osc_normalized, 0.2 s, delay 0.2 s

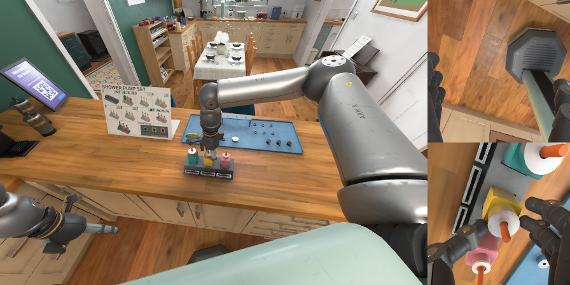R 529 -84 1059, 8 2 -100, 99 15 8, 35, tips 0 -21 143, 23 38 146, 0 31 148, -23 46 148. L 299 362 1038, 0 0 -100, 0 -100 0, 126, tips 0 76 145, 23 -74 147, 0 -74 147, -23 -74 147. Base. Camera 132 -15 1589, 65 -15 -75, -22 -98 0

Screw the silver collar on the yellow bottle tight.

[0.000, 0.000, 0.000, 0.000, 0.000, 0.000, 0.13, 0.000, -0.006, 0.000, 0.000, -0.012, -0.001, 0.000, -0.007, 0.001, 0.000, -0.010, -0.001, 0.000, 0.000, 0.000, 0.000, 0.000, 0.000, -1.00, 0.000, 0.000, 0.000, 0.000, 0.000, 0.000, 0.000, 0.000, 0.000, 0.000, 0.000, 0.000, 0.000, 0.000, 0.000]
